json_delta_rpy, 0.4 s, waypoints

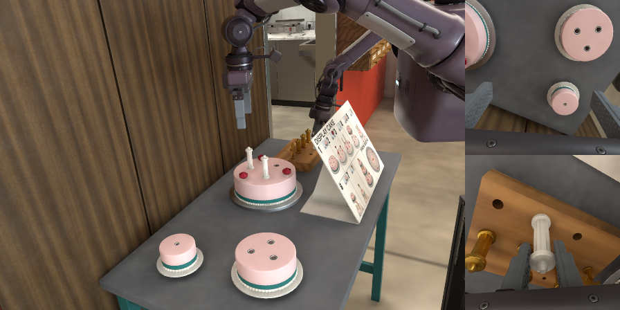R 313 -601 102, 25 4 -97, -17 99 0, 25. L 512 -7 399, 0 0 -100, 0 100 0, 110. Base. Camera 372 892 696, 18 -90 -40, -98 -16 -10

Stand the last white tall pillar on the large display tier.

{"right": {"position": {"x": -0.1, "y": 0.6, "z": 42.6}, "rotation": {"roll": 0.0, "pitch": 0.0, "yaw": 0.5}, "grip": 0.11}, "left": {"position": {"x": 0.1, "y": -0.1, "z": 0.0}}, "base": {"forward": -0.1, "left": 0.0, "turn_left": 0.0}}
